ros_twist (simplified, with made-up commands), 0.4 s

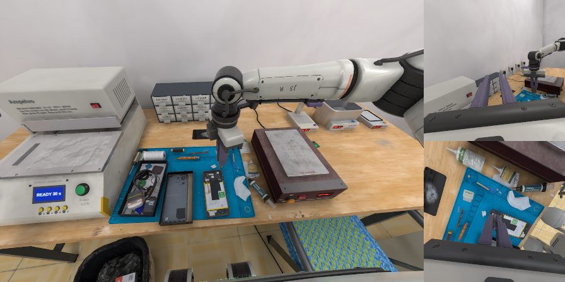R 435 -64 93, 1 0 -100, -97 -26 -1, 9. L 377 345 354, 73 -68 1, -68 -73 0, 24. Base. Head -5 46. Camera 150 -7 481, 70 -6 -72, -9 -100 0

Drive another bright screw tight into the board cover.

right_twist: {linear: {x: 0.001, y: 0.001, z: 0.002}, angular: {x: 0.00, y: 0.00, z: -0.11}}
right_gripper: {position: 0.000}
left_twist: {linear: {x: 0.000, y: 0.000, z: 0.000}, angular: {x: 0.00, y: 0.00, z: 0.00}}
left_gripper: {position: 0.024}
cmd_vel: {linear: {x: 0.000, y: 0.000}, angular: {z: 0.000}}
head: {pan: 0.00, tilt: 0.00}
